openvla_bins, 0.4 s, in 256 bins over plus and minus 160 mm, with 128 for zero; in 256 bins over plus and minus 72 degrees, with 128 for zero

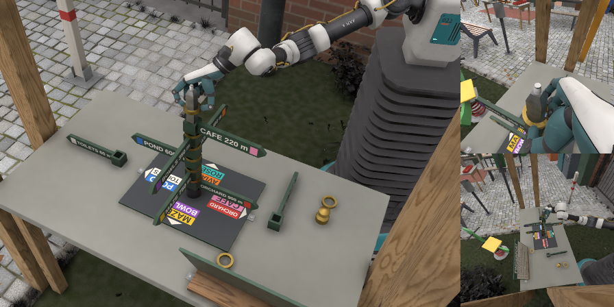R -104 -120 1218, -17 96 23, -96 -21 18, 27, tips 16 18 107, 17 76 107, 6 45 62, -10 43 56, -22 42 51. Base. Camera 1187, 4 -68 -73

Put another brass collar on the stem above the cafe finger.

127 145 147 128 128 128 31 129 129 127 128 128 128 128 128 128 128 128 128 128 128 128 128 128 128
